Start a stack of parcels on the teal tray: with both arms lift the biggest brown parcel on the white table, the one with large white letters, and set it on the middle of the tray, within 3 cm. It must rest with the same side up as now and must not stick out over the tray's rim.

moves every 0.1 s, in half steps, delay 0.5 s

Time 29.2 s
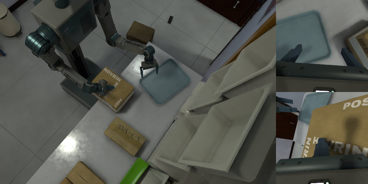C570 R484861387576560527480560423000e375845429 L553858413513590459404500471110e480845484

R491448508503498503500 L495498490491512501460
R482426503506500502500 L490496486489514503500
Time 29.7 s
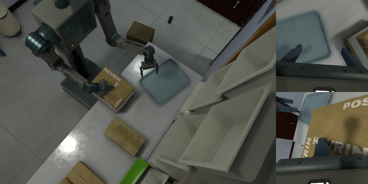C570 R484861387575560527479561423000e376845430 L553858412512590458404500472110e480845484

R445492514555528513500 L475494460479534506460
R441500519560530517500 L475494460479534508460
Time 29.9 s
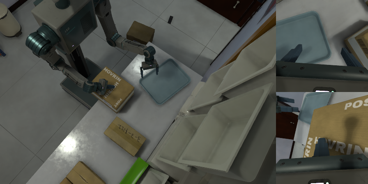C570 R484857388575560528479561424000e376846429 L553858412510589456403498475089e481845485

R438502522562528518500 L474492458479536508500
R432504522562528522500 L472494457479536508460
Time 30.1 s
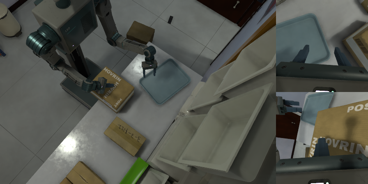C570 R482851388575560529476564427000e374846427 L552858410506587452402496481070e481845485

R427504523562526524500 L472494457479536508460
R422504525561526526500 L470492457479536508500
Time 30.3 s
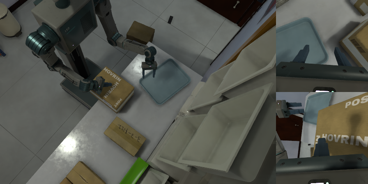C570 R478849389575558531469572438000e367846424 L550857406500584447401494490070e483845486

R420506527560524528500 L470492457480536508500
R416506527560524530500 L470494457480536508500
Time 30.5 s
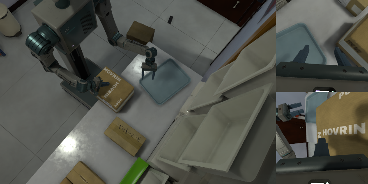C570 R473849390575557535461580454000e360844422 L548857403493581442400491500051e484844485

R413506529557522531500 L472494457480536508500
R411508528557524533500 L470496457480536508500
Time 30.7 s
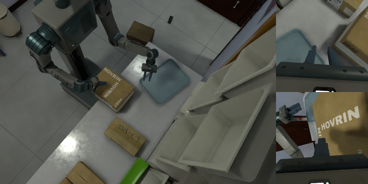C570 R467850392574555539453584472000e352842418 L546857399485577438401490511030e485843483

R411508528556524535500 L469494459481536507500
R416512527553528536500 L469496460481536507500
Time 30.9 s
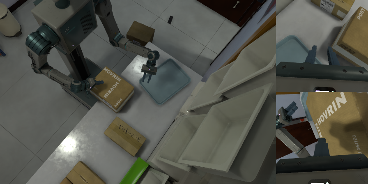C570 R461850394573553542445583491000e343839415 L543856396477573436403488522020e487843481

R422512525552530536500 L471498461481536507500
R436516523548536534500 L470500463481536507500
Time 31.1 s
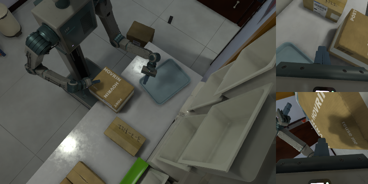C570 R456851395572552546440580504000e338837413 L542856393470570435405488530000e488842480

R447516521546540534500 L469502465481536507500
R460518519542542532500 L470504469481536507500
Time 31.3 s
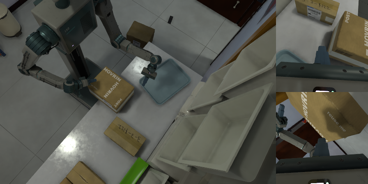C570 R447852398570551550432569525000e325829408 L539856388460565435411488543000e490840475

R470518514541544530500 L473506472481534507500
R482518511536542526500 L476508477482532505500
